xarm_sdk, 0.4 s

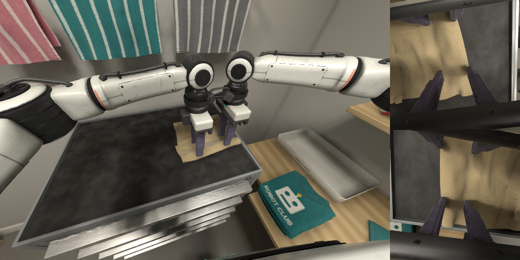R 464 -169 996, -1 0 -100, 99 15 -1, 38. L 436 -59 998, -3 -1 -100, -99 -14 3, 50. Base. Head -8 45. Camera 150 -11 1372, 70 -10 -71, -14 -99 0
right.set_servo_cartesian([464.2, -169.3, 996.2, -179.5, 0.1, 98.4])
right.set_gripper_position(254)
left.set_servo_cartesian([436.4, -58.9, 997.9, 178.4, -0.1, -81.9])
left.set_gripper_position(335)
base.move(0.0, 0.0, 0.0)
head.move(-8.0, 45.1)

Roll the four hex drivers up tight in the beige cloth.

right.set_servo_cartesian([465.3, -170.0, 987.9, -179.9, 0.2, 98.4])
right.set_gripper_position(174)
left.set_servo_cartesian([437.0, -59.2, 989.8, 180.0, 0.0, -81.9])
left.set_gripper_position(255)
base.move(-0.1, 0.0, 0.0)
head.move(-8.0, 44.9)
